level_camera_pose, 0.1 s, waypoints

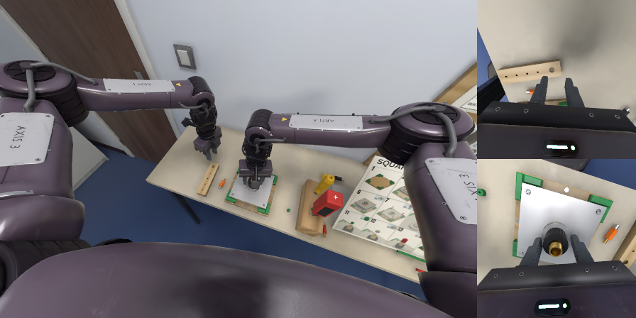R 58 563 295, 0 100 0, -100 0 1, 52. L -113 535 408, 0 100 0, 51 0 86, 30. Base. Camera 635, 0 81 58, 100 0 0
R514641324500600500400500501052 L472634352500600500551500586030 B500500500

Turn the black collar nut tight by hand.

R515641323500600500400500490052 B500501500
